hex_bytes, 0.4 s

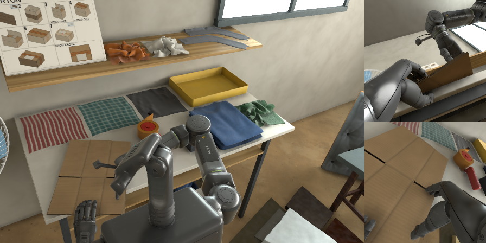R -158 971 832, -11 99 -13, -10 12 99, 96, tips 15 -12 123, 21 106 124, 4 106 125, -13 107 122, -28 104 102. L -239 1000 744, -6 0 100, 0 100 0, 36, tips 15 -21 124, 21 -73 125, 4 -73 125, -12 -73 122, -27 -75 109. Base. Camera 1805, 6 60 80, 99 -10 0

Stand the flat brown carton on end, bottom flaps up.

800800800800800800000800800800800800800800800800800800800800800800800800800800800800C528017B880080085C80080085B80080085B8007FE85B800800800800
